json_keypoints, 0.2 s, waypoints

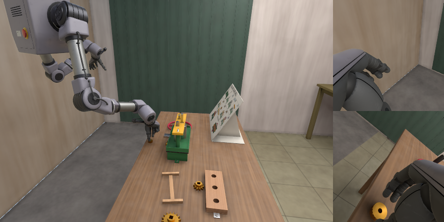R 358 -334 839, 0 0 -100, 87 50 0, 38, tips 15 21 124, 23 73 126, 5 74 126, -11 40 66, -27 38 60. L 525 367 1171, 49 11 -86, 6 -99 -9, 96, tips 15 12 123, 26 -105 124, 5 -106 125, -16 -106 122, -40 -102 103. Base. Camera -423 -1095 1429, 73 59 -36, 63 -78 0
{"right": {"points": [357.9, -334.0, 958.8, 333.1, -348.2, 838.7, 383.0, -319.2, 838.8], "thumb": [15.1, 20.5, 124.3], "index": [22.8, 73.0, 125.6], "middle": [5.0, 73.5, 125.6], "ring": [-11.3, 40.2, 66.1], "little": [-27.0, 37.6, 59.7]}, "left": {"points": [465.9, 354.4, 1274.9, 528.7, 309.8, 1166.2, 521.6, 425.1, 1176.6], "thumb": [15.0, 12.0, 123.1], "index": [25.9, -105.4, 124.4], "middle": [5.0, -106.2, 125.3], "ring": [-16.1, -106.4, 121.7], "little": [-39.7, -102.0, 103.2]}, "base": [0.0, 0.0, 0.000]}

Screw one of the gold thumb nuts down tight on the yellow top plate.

{"right": {"points": [357.7, -333.2, 940.8, 337.6, -345.0, 820.8, 378.3, -321.4, 820.9], "thumb": [15.2, 25.6, 124.3], "index": [21.8, 66.7, 125.6], "middle": [5.0, 67.6, 125.6], "ring": [-11.3, 39.5, 66.1], "little": [-27.0, 37.6, 60.4]}, "left": {"points": [465.8, 354.4, 1274.9, 528.6, 309.6, 1166.1, 521.6, 424.9, 1176.5]}, "base": [-0.1, -0.3, 0.000]}
